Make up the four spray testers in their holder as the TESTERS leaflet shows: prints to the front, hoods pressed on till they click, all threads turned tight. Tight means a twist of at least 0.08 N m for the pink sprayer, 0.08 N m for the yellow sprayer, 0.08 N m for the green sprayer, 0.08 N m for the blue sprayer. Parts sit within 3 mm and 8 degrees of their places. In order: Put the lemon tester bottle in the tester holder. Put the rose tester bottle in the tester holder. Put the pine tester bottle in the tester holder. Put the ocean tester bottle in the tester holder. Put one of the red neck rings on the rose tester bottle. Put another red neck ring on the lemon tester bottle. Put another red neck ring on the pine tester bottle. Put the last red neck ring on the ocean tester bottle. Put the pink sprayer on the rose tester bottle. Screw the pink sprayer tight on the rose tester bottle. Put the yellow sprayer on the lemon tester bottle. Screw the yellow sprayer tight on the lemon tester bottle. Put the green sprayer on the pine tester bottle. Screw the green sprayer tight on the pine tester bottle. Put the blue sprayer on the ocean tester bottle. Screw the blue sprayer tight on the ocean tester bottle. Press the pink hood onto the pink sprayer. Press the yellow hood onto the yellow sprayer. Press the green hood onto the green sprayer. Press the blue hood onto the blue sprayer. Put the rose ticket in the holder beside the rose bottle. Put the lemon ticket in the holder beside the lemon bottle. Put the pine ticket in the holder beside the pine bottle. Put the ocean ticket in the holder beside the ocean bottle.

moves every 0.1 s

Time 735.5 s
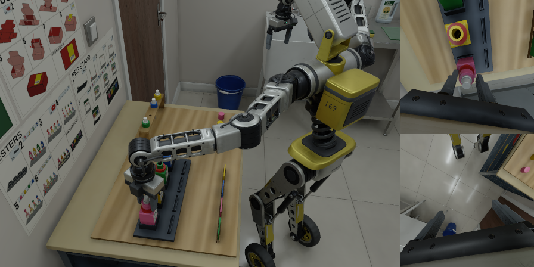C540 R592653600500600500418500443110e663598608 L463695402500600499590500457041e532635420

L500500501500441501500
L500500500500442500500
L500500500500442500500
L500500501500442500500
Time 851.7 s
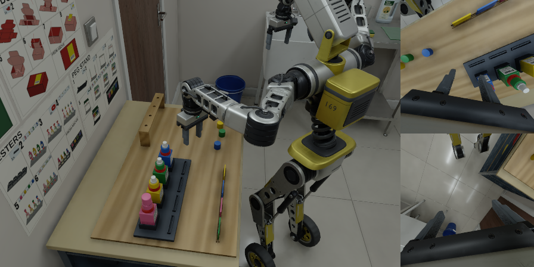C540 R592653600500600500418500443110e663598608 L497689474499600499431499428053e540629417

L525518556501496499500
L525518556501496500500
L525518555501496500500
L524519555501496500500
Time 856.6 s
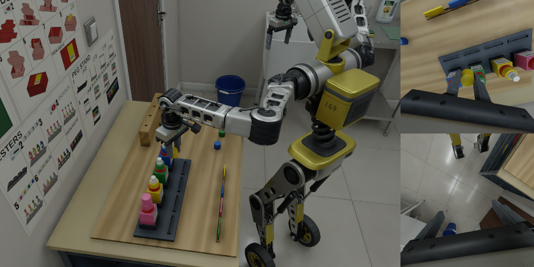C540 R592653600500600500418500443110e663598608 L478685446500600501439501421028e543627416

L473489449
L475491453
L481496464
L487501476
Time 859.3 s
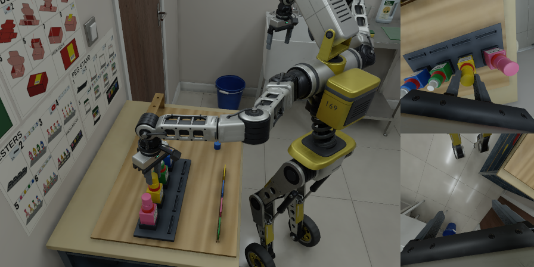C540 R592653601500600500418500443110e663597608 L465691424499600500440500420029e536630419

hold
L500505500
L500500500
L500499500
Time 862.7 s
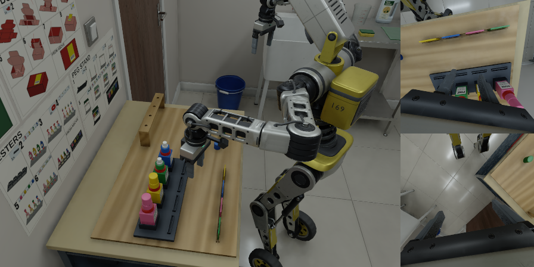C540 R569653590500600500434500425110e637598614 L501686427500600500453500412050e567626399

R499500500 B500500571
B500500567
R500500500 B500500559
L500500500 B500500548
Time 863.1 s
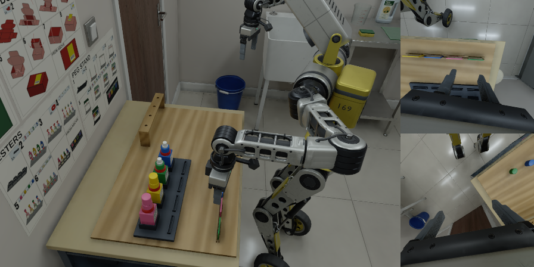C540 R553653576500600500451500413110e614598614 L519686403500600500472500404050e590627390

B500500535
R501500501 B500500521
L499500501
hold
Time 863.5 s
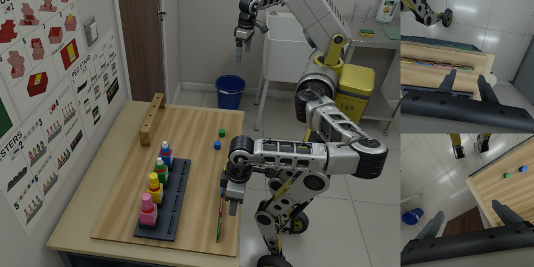C540 R548653571500600500457500410110e607598614 L527686396500600500479500402050e598627387

L499500501
hold
hold
L500501516
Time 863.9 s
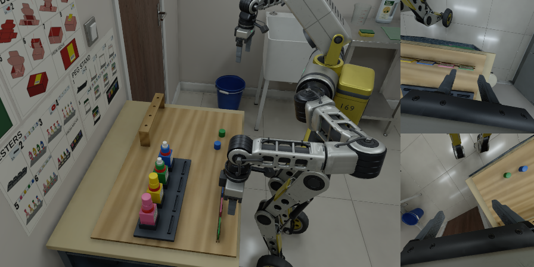C540 R548653571500600500457500410110e607598614 L526686396500600500479500402050e598627387

L499503534
L498506548500499500500
L498508557500498500500
L498510562e470508497
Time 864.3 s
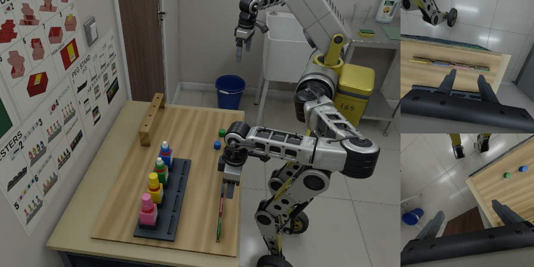C540 R548653571500600500457500410110e607598614 L526688416500600500480500402050e592626387

L498511563500499500500
L498511562501498500500
L499512562501498500503
L499512563501498500500
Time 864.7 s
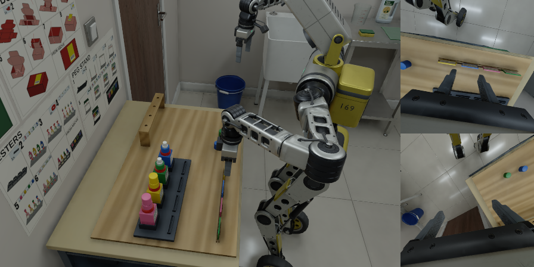C540 R548653571500600500457500410110e607598614 L527693443500600500482500402050e573632388

L498512563
L498512562500498500500
L498513562500498500500
L498513562e440530546
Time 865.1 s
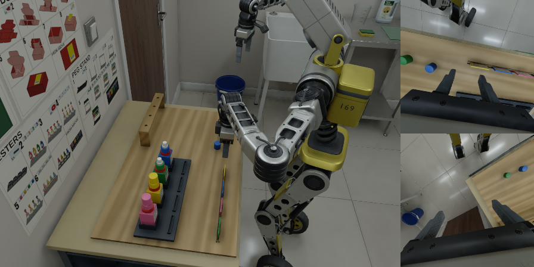C540 R548653571500600500457500410110e607598614 L527698470500600499484499401053e544645401

L498513563501498500500
L498514563
L499515562500499500500
L499515560500499500500
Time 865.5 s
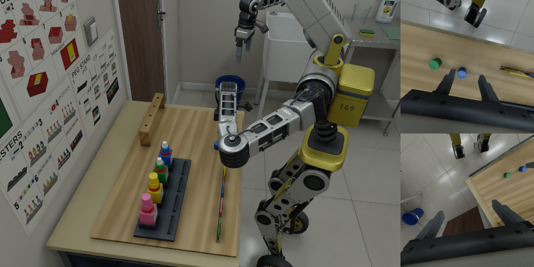C540 R548653571500600500457500410110e607598614 L527705497500600499486499401053e525657426

L499514555
L500512542
L500510527
L499507514
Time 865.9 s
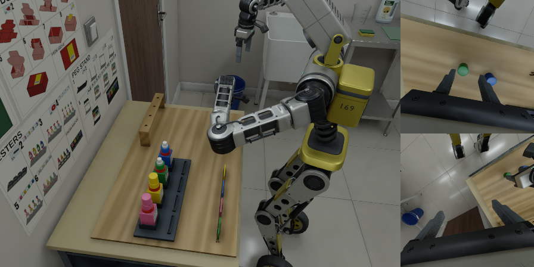C540 R548653572500600500457500410110e607598614 L527710516500600499487499401053e519662445

L499504506501500500500
L500502502
hold
hold
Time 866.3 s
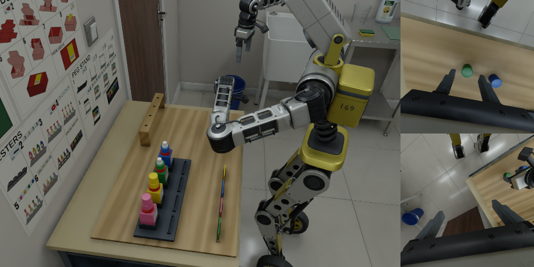C540 R548653571500600500457500410110e607598614 L527711518500600500487500401053e519663447

hold
L500510500
L500519500
L500520500
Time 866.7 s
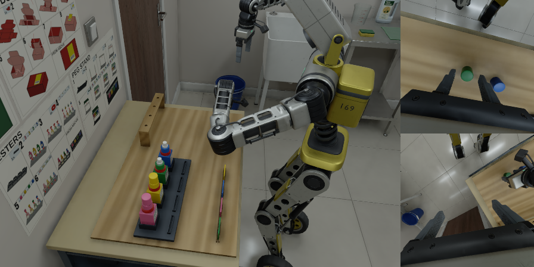C540 R548653571500600500457500410110e607598614 L527716518500600500487500401053e520665446

L500516501
L500509500
hold
hold
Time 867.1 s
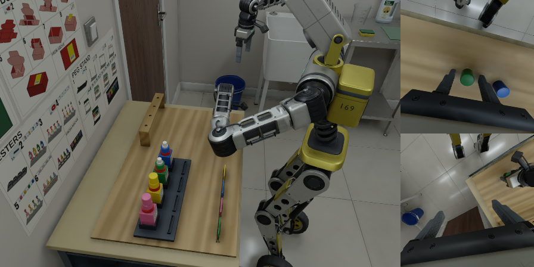C540 R548653571500600500457500410110e607598614 L527720518500600500487500401053e521667446

L501500500500500500462
hold
L500500500
hold
hold
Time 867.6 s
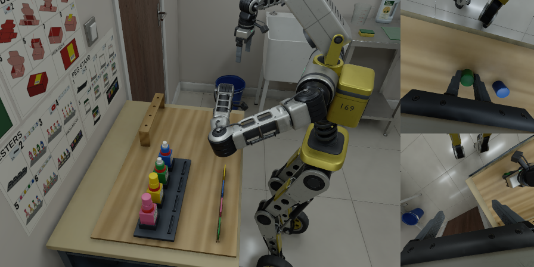C540 R548653571500600500457500410110e607598614 L527720518500600500487500401028e521667446

hold
L495489493
L488478485e498483484
L479473473
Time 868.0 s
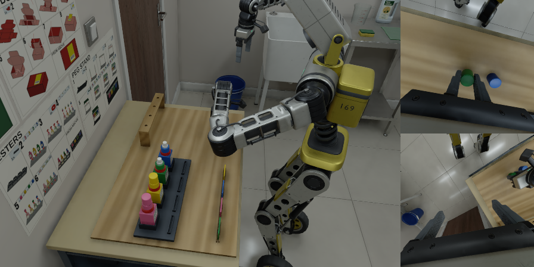C540 R548653571500600500457500410110e607598614 L523714513500600500487500401028e520664443

L472473463
L468474457
L467475456
L467477456
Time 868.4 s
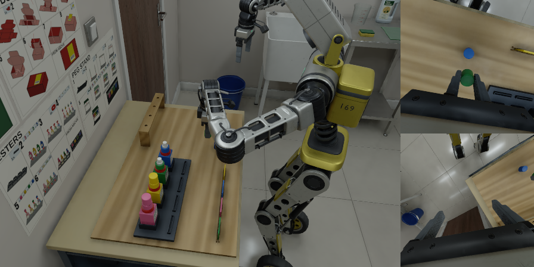C540 R548653571500600500457500410110e607598614 L509702495500600500487500401028e524655427

L466477456
L466478455
L466479455
L465479455
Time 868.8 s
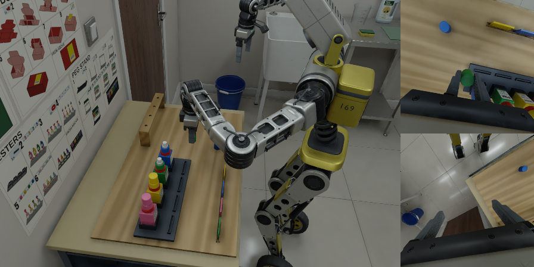C540 R548653571500600500457500410110e607598614 L493693476500600500487500401028e530649416

L465480455
L465481454
L466482454e503488495
L467484456e500490499
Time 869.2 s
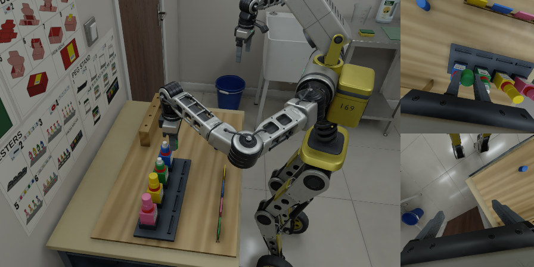C540 R548653571500600500457500410110e607598614 L478684457501600500487500401028e532645412

L470486460
L476492469
L484498480
L491503491
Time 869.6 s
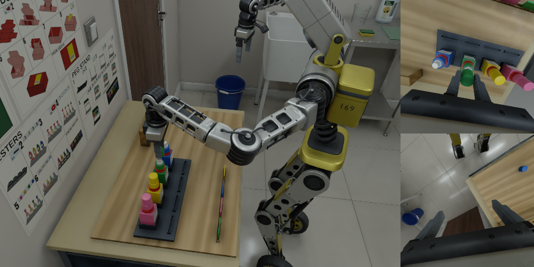C540 R548653571500600500457500410110e607598614 L468681445500600500487500401028e531643414

L497505497
hold
L500501500
hold
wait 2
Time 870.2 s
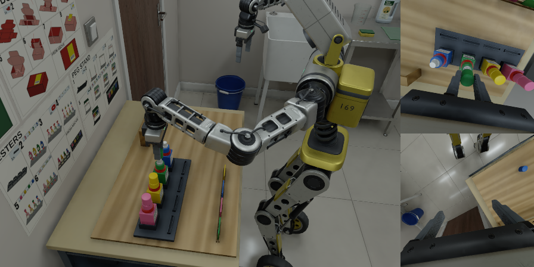C540 R548653571500600500457500410110e607598614 L468683445500600500487500401028e531644414

L500503500
L500507501
L500511500
L500512500
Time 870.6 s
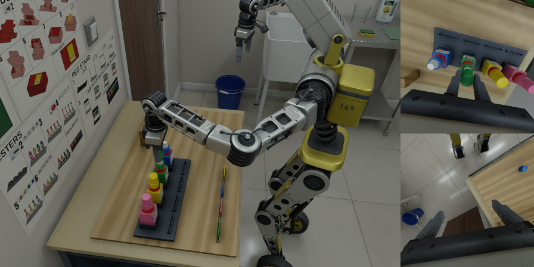C540 R548653571500600500457500410110e607598614 L468686445500600500487500401028e531644414

L500511500
L500508500
L500506500
L500505500
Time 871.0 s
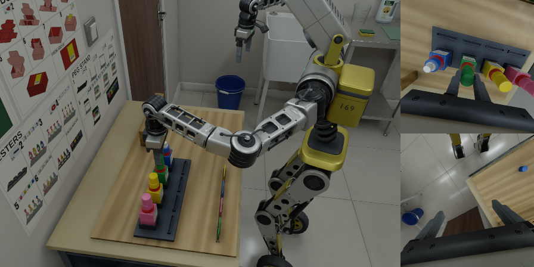C540 R548653571500600500457500410110e607598614 L468689445500600500487500401028e531645413

hold
L500501500
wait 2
L500504500
L500508500
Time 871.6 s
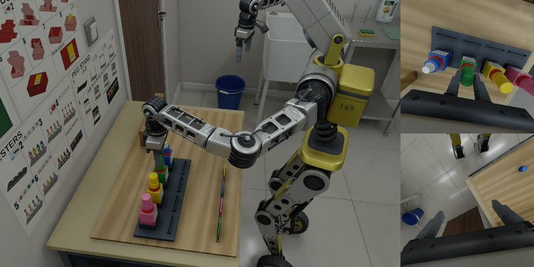C540 R549653571500600500457500410110e607598614 L468690445500600500487500401028e532646413

L500512500
L500514500
hold
hold
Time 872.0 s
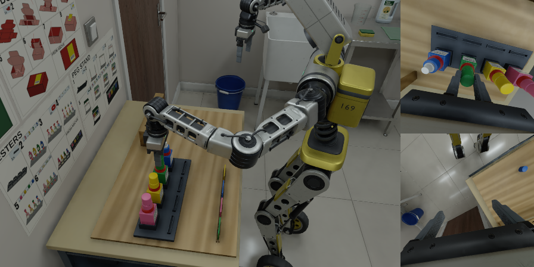C540 R549653572500600500457500410110e607598614 L468691445499600500487500401028e532646413

L500507500
L500502500
hold
hold
hold
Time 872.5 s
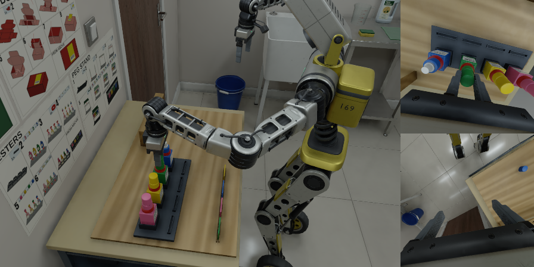C540 R549653571500600500457500410110e607598614 L468691445499600500487500401028e532646413

hold
L501501500500500499522
hold
hold
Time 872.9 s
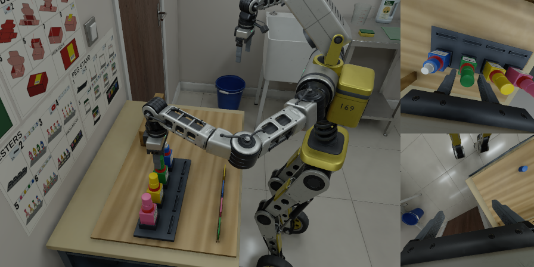C540 R548653571500600500457500410110e607598614 L468691445500600500487500401050e532646413

L500501500
L500498500
L499484500
L502469502
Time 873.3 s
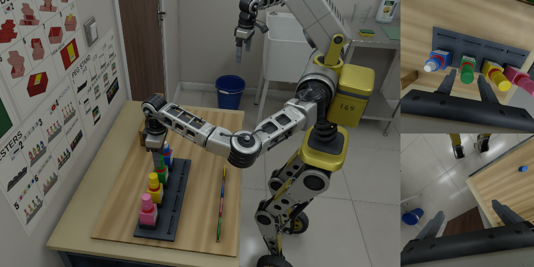C540 R548653571500600500457500410110e607598614 L468686445500600500487500401050e531645413

L518466510
L534473520
L544491528
L548509535500500500503
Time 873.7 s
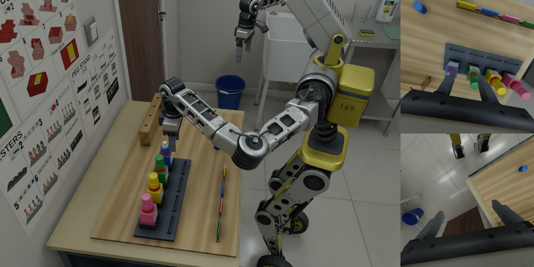C540 R549653571500600500457500410110e607598614 L483678454500600500487500401050e535643409

L548521539e510501490
L545525541e505502495
L542528542
L539531543
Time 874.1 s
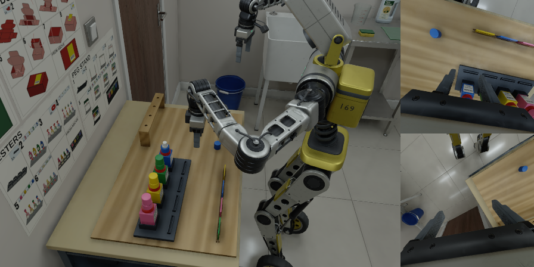C540 R548653571500600500457500410110e607598614 L502689471499600499487499401053e536645408

L536533545
L533533546
L530533545
L525532542
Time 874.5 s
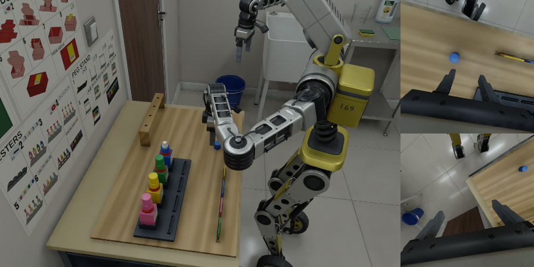C540 R548653571500600500457500410110e607598614 L517704490500600499487499401053e529652417

L517526532
L510518520
L505510510
L502506505
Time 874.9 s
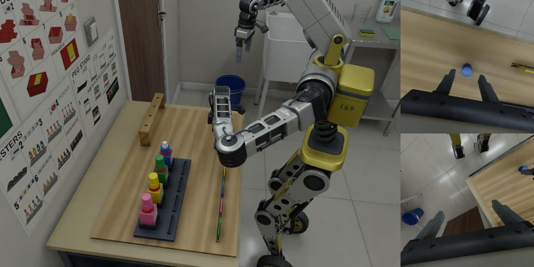C540 R548653571500600500457500410110e607598614 L521711498500600500487500401053e525658426

hold
L500501500
hold
hold
hold
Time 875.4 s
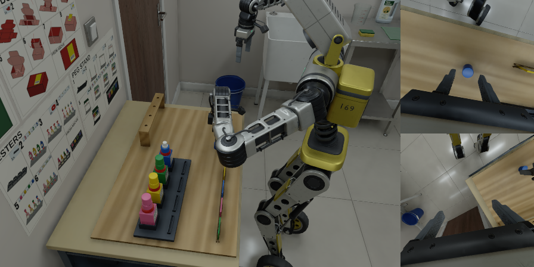C540 R548653571500600500457500410110e607598614 L521711498500600500487500401053e525659426

L500510499
L500520498e502502498
L499521498e502503498
L499515500
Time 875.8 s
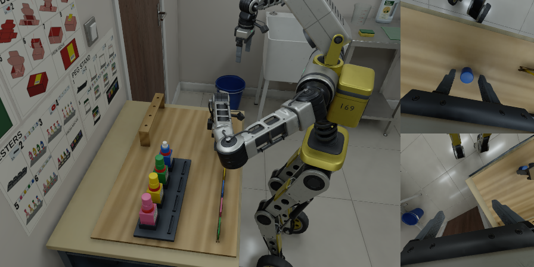C540 R548653571500600500457500410110e607598614 L521718497500600500487500401053e526660426

L500508501
hold
L500500500
L500500500500500500462
hold
